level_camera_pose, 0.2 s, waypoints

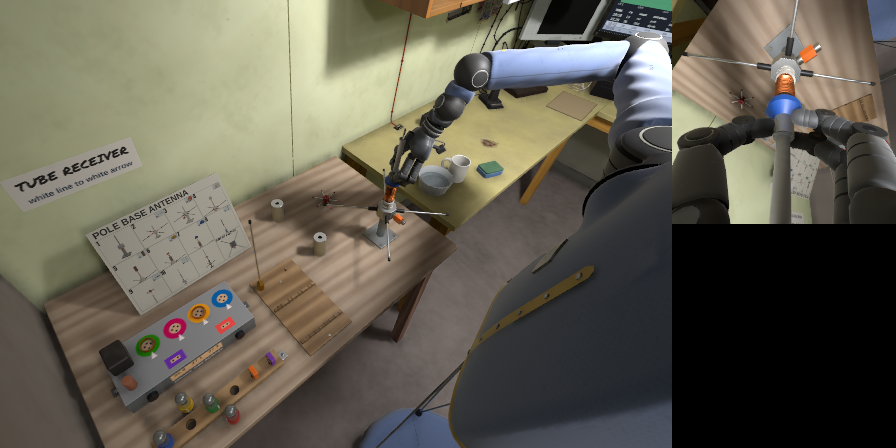R 226 726 870, -40 92 -2, 4 0 -100, 14, tips 0 -21 159, 15 17 160, -15 14 160. Base. Camera 1837, 5 74 67, 100 -6 0
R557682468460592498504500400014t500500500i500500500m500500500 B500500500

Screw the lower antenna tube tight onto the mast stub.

R556681468459591501498500400000t500517490i500485493m500487493
